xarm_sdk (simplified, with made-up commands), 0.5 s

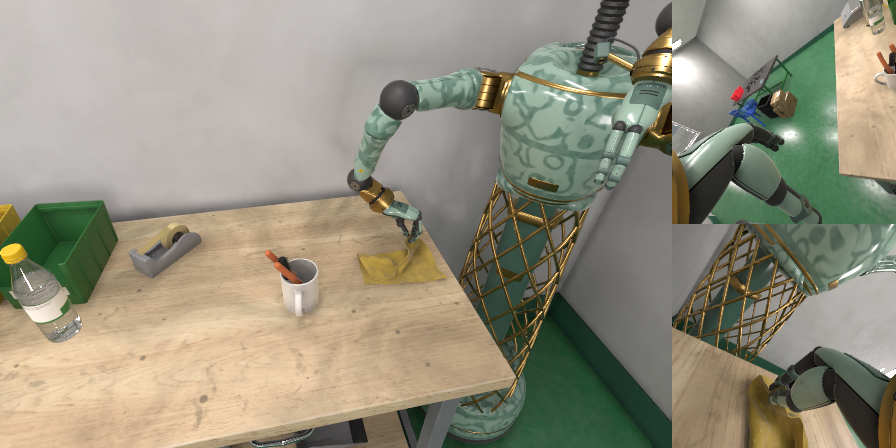R 238 -233 874, -7 23 -97, -26 94 24, 0, tips 13 34 105, 20 43 106, 4 39 106. L 325 73 1216, 0 0 -100, -100 0 0, 81, tips 13 10 103, 18 -89 104, 3 -89 105. Camera 963 15 1495, -66 -43 -62, -55 84 1
right.set_servo_cartesian([238.3, -232.6, 874.2, 166.3, -0.2, -164.5])
right.set_gripper_position(0)
right.move_thumb(13.3, 33.6, 105.2)
right.move_index(19.6, 42.9, 105.8)
right.move_middle(3.9, 38.8, 105.6)
left.set_servo_cartesian([325.4, 72.5, 1216.0, 179.9, 0.1, -89.9])
left.set_gripper_position(850)
left.move_thumb(12.7, 10.3, 103.3)
left.move_index(17.8, -89.0, 104.3)
left.move_middle(3.5, -89.5, 105.3)

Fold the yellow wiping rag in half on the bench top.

right.set_servo_cartesian([244.5, -214.3, 891.5, 181.8, -0.8, -177.3])
right.set_gripper_position(6)
right.move_thumb(14.0, 47.0, 100.4)
right.move_index(17.2, 33.5, 102.2)
right.move_middle(4.0, 34.7, 103.3)
